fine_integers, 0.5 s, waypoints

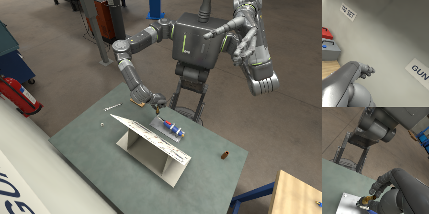R 422 -81 178, 0 2 -100, -90 44 1, 9, tips 15 35 125, 24 59 126, 6 59 125, -10 40 66, -22 40 59. L 490 150 659, 76 -57 -31, -60 -80 -4, 96, tips 15 12 123, 21 -106 124, 4 -106 125, -13 -107 122, -28 -104 102. Base. Camera 916 159 878, -57 -25 -79, -42 91 1
42195,-8054,17843,-16615,26544,290,914,1515,3479,12485,2353,5881,12556,635,5905,12543,-990,4027,6572,-2172,3953,5950,48968,15008,65911,21665,-7668,15942,9600,1501,1199,12308,2111,-10565,12424,400,-10619,12530,-1256,-10690,12154,-2815,-10436,10223,0,0,0

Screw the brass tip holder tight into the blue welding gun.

42272,-7913,17804,-24635,19470,26,0,1543,4356,12345,2342,5292,12512,637,5364,12462,-994,4025,6559,-2127,3951,5884,48932,15107,65879,21666,-7676,15938,9600,1500,1194,12310,2111,-10562,12425,400,-10616,12531,-1257,-10692,12153,-2815,-10435,10224,13,11,3
